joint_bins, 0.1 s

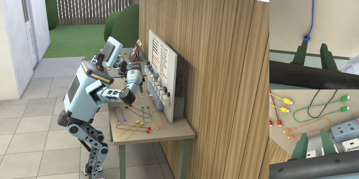R joints 147 66 -80 122 -73 110 -105, 405 -322 252, 20 -6 -98, 30 95 1, 30. L joints 147 64 -119 122 -106 98 -57, 464 410 88, 16 47 -87, -94 35 1, 30. Torso joints 375. Base. Camera -300 -2218 1160, 29 87 -41, 95 -32 0

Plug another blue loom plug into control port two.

128 128 128 128 128 128 128 69 128 132 127 120 124 120 110 69 128 128 128 128
